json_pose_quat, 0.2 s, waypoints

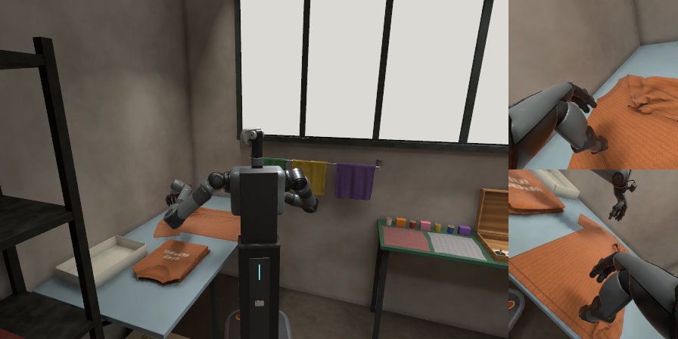R 354 75 927, -1 0 -100, 21 98 0, 58, tips 17 10 123, 27 84 125, 6 85 125, -16 85 121. L 426 549 948, 19 -5 -98, -72 -69 -10, 61, tips 17 -8 124, 27 -85 125, 6 -86 125, -16 -86 121. Base. Camera -1417 60 1680, 97 -3 -26, -3 -100 -1
{"right": {"position": [0.354, 0.075, 0.927], "rotation": [0.005, -0.106, -0.994, 0.000], "gripper": 0.058, "thumb": [0.017, 0.010, 0.123], "index": [0.027, 0.084, 0.125], "middle": [0.006, 0.085, 0.125], "ring": [-0.016, 0.085, 0.121]}, "left": {"position": [0.426, 0.549, 0.948], "rotation": [0.015, -0.914, 0.395, -0.095], "gripper": 0.061, "thumb": [0.017, -0.008, 0.124], "index": [0.027, -0.085, 0.125], "middle": [0.006, -0.086, 0.125], "ring": [-0.016, -0.086, 0.121]}, "base": [0.000, 0.000, 0.000]}

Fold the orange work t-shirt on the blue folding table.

{"right": {"position": [0.320, 0.090, 0.912], "rotation": [0.005, -0.095, -0.995, 0.000], "gripper": 0.054, "thumb": [0.017, 0.015, 0.123], "index": [0.027, 0.081, 0.125], "middle": [0.006, 0.083, 0.125], "ring": [-0.016, 0.083, 0.121]}, "left": {"position": [0.397, 0.560, 0.935], "rotation": [0.012, -0.937, 0.342, -0.071], "gripper": 0.057, "thumb": [0.017, -0.012, 0.124], "index": [0.027, -0.083, 0.125], "middle": [0.006, -0.084, 0.125], "ring": [-0.016, -0.085, 0.121]}}
